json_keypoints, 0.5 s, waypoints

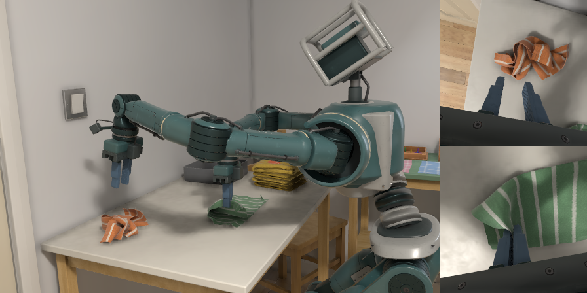R 374 129 829, 0 6 -100, 5 -100 -6, 2. L 579 365 940, 20 1 -98, 0 -100 -1, 29. Base. Camera -162 1244 1237, 44 -88 -19, -90 -44 -4
{"right": {"points": [373.4, 122.3, 949.0, 373.0, 140.6, 829.8, 374.2, 118.3, 828.5]}, "left": {"points": [555.6, 363.6, 1057.7, 579.2, 340.2, 939.8, 579.1, 389.7, 940.3]}, "base": [0.0, 0.0, 0.000]}

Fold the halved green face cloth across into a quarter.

{"right": {"points": [371.6, 139.4, 920.5, 371.1, 156.6, 800.7, 372.8, 124.2, 800.4]}, "left": {"points": [555.7, 363.5, 1057.7, 579.3, 340.1, 939.7, 579.2, 389.6, 940.3]}}
